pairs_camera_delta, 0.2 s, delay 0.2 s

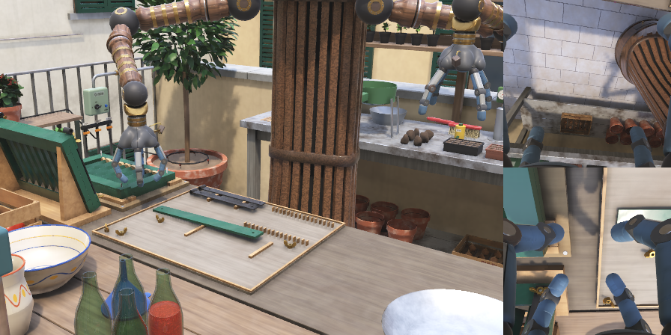R -373 32 1873, 1 96 29, 16 29 -94, 81, tips 0 -50 179, 51 0 179, 0 51 179, -51 0 179. L 589 -175 1607, 0 95 31, -95 9 -29, 195, tips 0 110 179, 110 0 179, 0 -110 179, -110 0 179. Base. Camera 728, 1 -95 -31

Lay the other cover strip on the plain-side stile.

R: position x=+84 y=+27 z=-53 rotation rx=-0.1 ry=-0.1 rz=-0.3 grip=-1 index index_x=+1 index_y=+0 index_z=+0 middle middle_x=+0 middle_y=+0 middle_z=+0 ring ring_x=+0 ring_y=+0 ring_z=+0 | L: position x=+0 y=+0 z=+0 rotation rx=+0.0 ry=+0.0 rz=+0.1 | base forward=+0 left=+0 turn_left=+0.0
